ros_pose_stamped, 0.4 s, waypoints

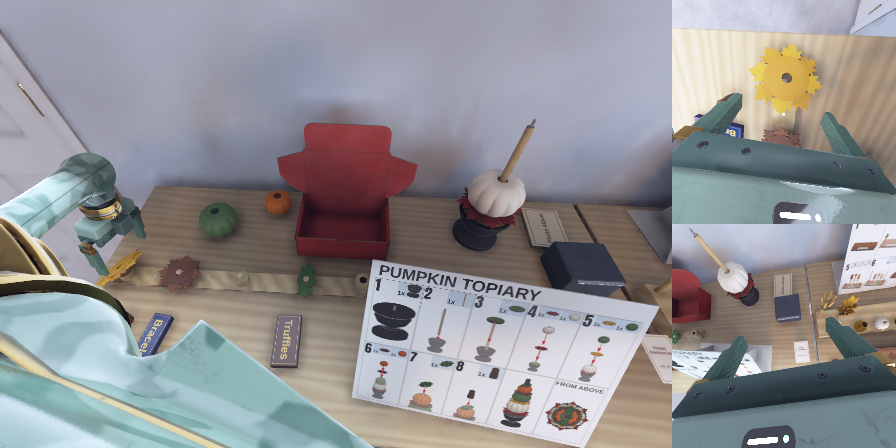R 598 -346 1209, 53 36 -76, 57 -82 0, 110. L 186 684 878, -18 3 -98, 93 34 -16, 110. Base. Head 33 50. Camera 100 42 1476, 54 35 -77, 54 -84 0
right_pose: {position: {x: 0.5983, y: -0.3459, z: 1.2091}, orientation: {x: -0.897, y: -0.280, z: -0.328, w: 0.100}}
right_gripper: {position: 0.1099}
left_pose: {position: {x: 0.1860, y: 0.6838, z: 0.8779}, orientation: {x: -0.575, y: -0.813, z: 0.040, w: 0.086}}
left_gripper: {position: 0.1100}
base: {forward: 0.0000, left: 0.0000, turn_left: 0.000}
head: {pan: 0.575, tilt: 0.871}

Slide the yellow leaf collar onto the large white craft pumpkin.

right_pose: {position: {x: 0.5982, y: -0.3460, z: 1.2091}, orientation: {x: -0.897, y: -0.280, z: -0.328, w: 0.100}}
right_gripper: {position: 0.1096}
left_pose: {position: {x: 0.1744, y: 0.6855, z: 0.8278}, orientation: {x: -0.575, y: -0.813, z: 0.036, w: 0.084}}
